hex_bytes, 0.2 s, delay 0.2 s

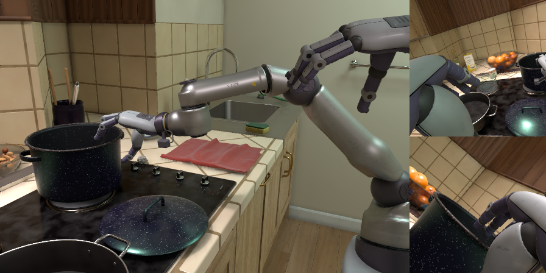R -245 314 863, -61 76 22, -74 -65 17, 78, tips 16 4 137, 27 98 138, 5 99 138, -16 99 134. L 195 91 515, -36 86 35, 93 35 9, 106, tips 17 12 136, 28 -115 137, 5 -116 138, -18 -116 134. Camera 464, 0 31 95, 100 -1 0

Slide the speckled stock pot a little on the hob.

80C76380F80080080041F800800800800800800800800800800800800800800800800800800000800800800800800800800800800800800800
